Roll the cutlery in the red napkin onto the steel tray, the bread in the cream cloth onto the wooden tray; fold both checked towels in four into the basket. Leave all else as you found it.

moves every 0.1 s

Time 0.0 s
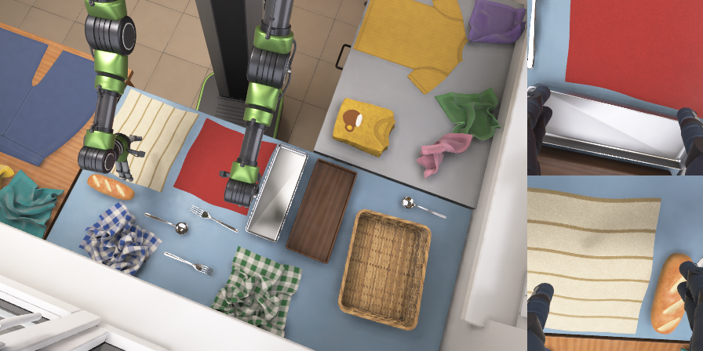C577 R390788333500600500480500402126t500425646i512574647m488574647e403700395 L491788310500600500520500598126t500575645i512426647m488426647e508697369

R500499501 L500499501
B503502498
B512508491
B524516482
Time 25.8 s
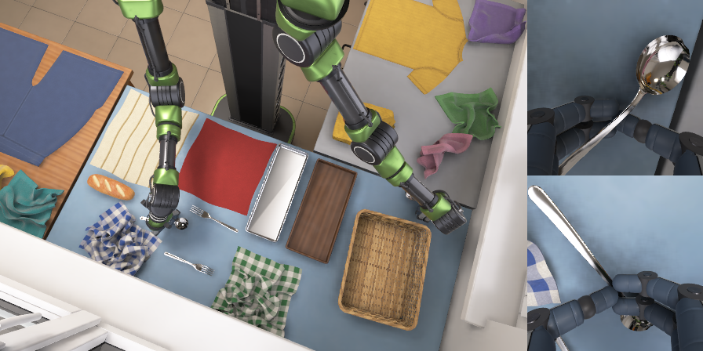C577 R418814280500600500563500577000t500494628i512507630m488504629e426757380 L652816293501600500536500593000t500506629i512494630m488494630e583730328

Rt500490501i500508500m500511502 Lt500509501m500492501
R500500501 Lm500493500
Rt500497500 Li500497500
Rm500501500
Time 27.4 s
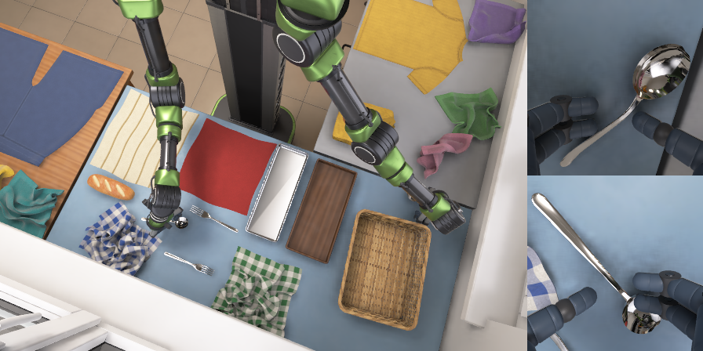C577 R419814280500600500566500575033t500474630i512525631m488525631e426757380 L652817293501600500536500593031t500525630i512476631m488476631e583730328

hold
hold
R499499501500498500500t500498500i500502500m500502500 L500499502500503500500t500502500i500498500m500497500
R499498501500496500500t500496500i500504500m500504500 L500498502500506500500t500504500i500496500m500496500
R499496502500494500500t500495500i500505500m500505500 L500498502500511500500t500507500i500493500m500493500
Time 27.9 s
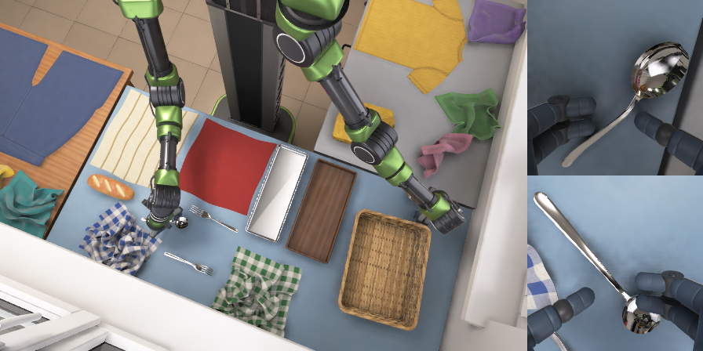C577 R418814279500600500564500577038t500472630i512527631m488527631e426757380 L652817293501600500539500592037t500527630i512474631m488473631e582731328

R500495502500492500500 L499498502500515500500t500503500i500497500m500497500
R500494502500490500500t500494502i500506502m500506502 L499497502500518500500t500508504i500492504m500492504
R500494502500489500500t500496501i500504501m500504501 L499497502500519501500t500503500i500497500m500497500
R500494502499489500500t500494506i500506506m500506506 L500495502500518501500t500509508i500491508m500492508
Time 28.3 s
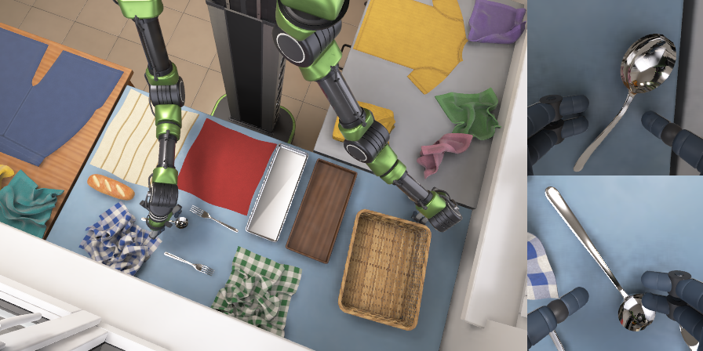C577 R419813280500600500557500582049t500466631i512532632m488532632e426757381 L652816293501600500553500585049t500534632i512467633m488467633e579736331

R500494501499488500500t500495505i500505505m500505505 L499493503500517500500t500505506i500494506m500494506
R500492501500487500500t500495506i500505506m500505506 L499489503500516500500t500506508i500494508m500494508
R500491501500486500500t500497505i500503505m500503505 L498486504500516500500t500503504i500497504m500497504
R500491501500486499500t500497505i500503505m500503505 L498484504500515500500t500503504i500498504m500497504
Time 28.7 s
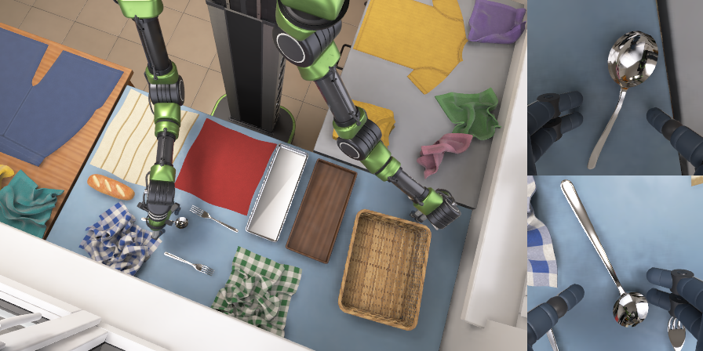C577 R419810280500600500543500590062t500460638i512539639m488539639e425758382 L652813293500600500569500572064t500541640i512460641m488460641e575740335

R500491501500486499500t500497505i500503505m500503505 L497483504500515500500t500503504i500497504m500497504
R500491501500486500500t500497504i500503504m500503504 L497484504500514500500i500498503
R500491502500486500500t500497504i500503504m500503504 L497484503500514500500t500502502i500498502m500499502
R500492502500488500500 L498486503500512500500t500501501m500500501
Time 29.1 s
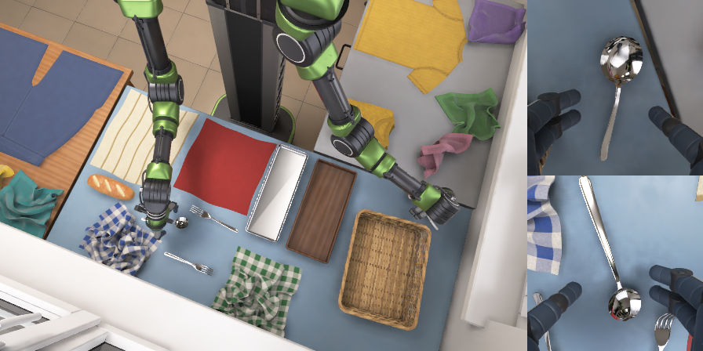C577 R419808280500600500529500596070t500456643i512543644m488543645e424758383 L652809294500600500580500560070t500544644i512457645m488457645e571744338

R499493502500490500500 L498488503500510500500i500500501
hold
R499497501 L499495502
hold
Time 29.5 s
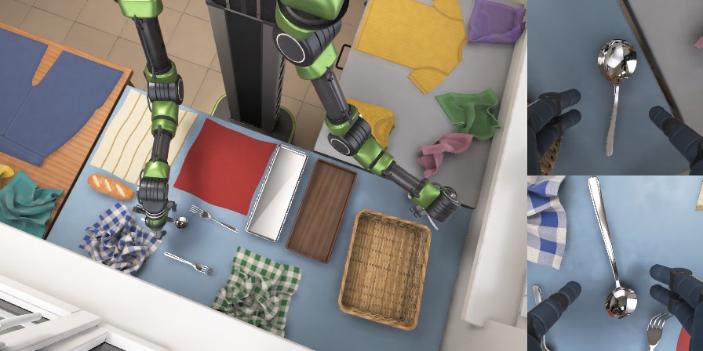C577 R419806280500600500522500597071t500456644i512543645m488544645e424758383 L651806295500600500584500555070t500544644i512457645m488457645e570746340

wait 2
Rt500499500i500501500m500501500
Rt500491502i500509502m500508502
Rt500480503i500519503m500516503
Rt500474502i500522502m500525502
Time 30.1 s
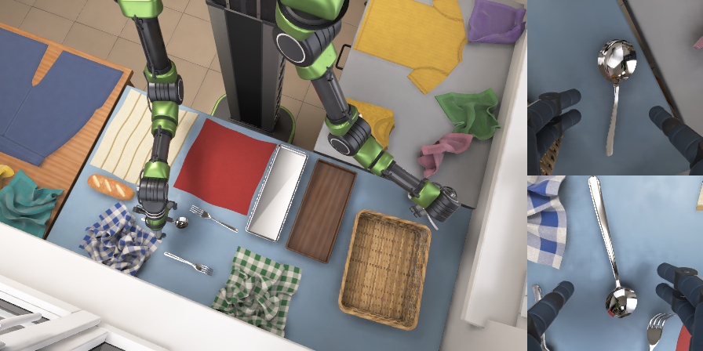C577 R419806280500600500522500597095t500443647i512556648m488554648e424758383 L651806295500600500584500555070t500544644i512457645m488457645e569746340

Rt500481500i500522499m500523499
Rt500487498m500515498
hold
hold
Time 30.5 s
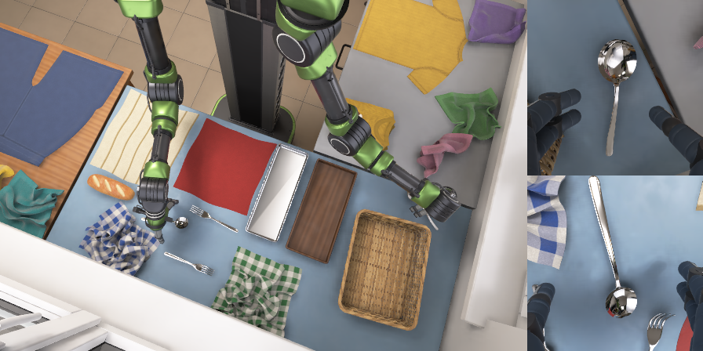C577 R419806280500600500522500597126t500426646i512573647m488573647e424758383 L651806295500600500584500555070t500544644i512457645m488457645e569746340

hold
Ri500501500 Lt500501501i500498501m500498501
Lt500509503i500491502m500491503
Lt500518503i500480502m500485503
Lt500523502i500478502m500475502
Lt500521499i500478499m500477499
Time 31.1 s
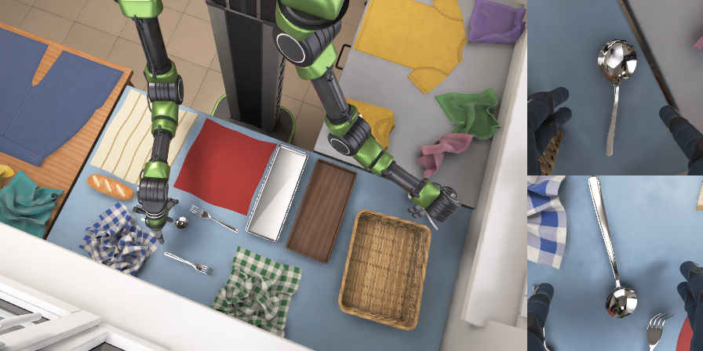C577 R419806280500600500522500597126t500425645i512574646m488573647e424758383 L651806295500600500584500555094t500556647i512444648m488446648e569746340

Lt500515498
hold
Li500497499
hold
Rt500502501i500498501m500498501 Lt500497501i500502500m500502500
Rt500506502i500495502m500495502 Lt500493503i500505502m500504502
